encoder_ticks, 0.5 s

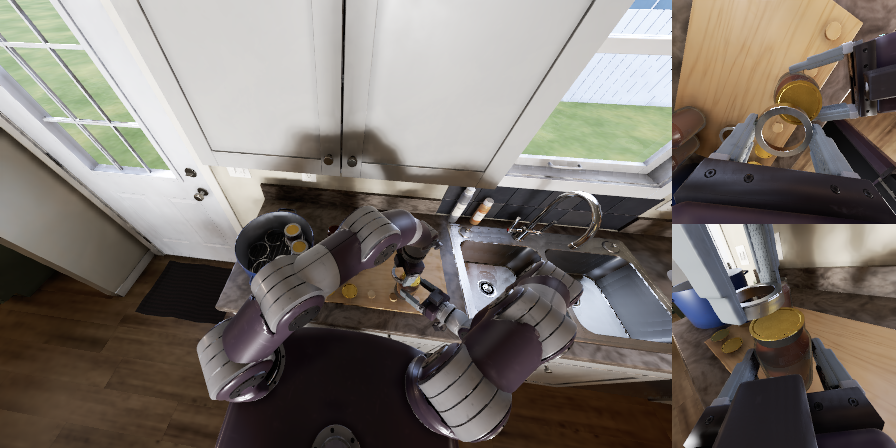R joints 48 74 24 100 -88 -75 -19, 384 -225 115, 68 69 -26, 71 -71 -1, 75. L joints -47 49 21 64 0 45 155, 399 -179 186, 0 0 -100, -96 -29 0, 70. Torso joints 943. Base. Camera 19 7 903, 62 8 -78, 12 -99 0
2591,2895,2317,3189,1048,1196,1834,75,1508,2611,2292,2779,2044,2555,3807,70,943,0,0,2048

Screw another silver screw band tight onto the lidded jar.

2591,2895,2318,3189,1046,1192,1833,50,1475,2691,2255,2697,2045,2592,3838,50,943,0,0,2048
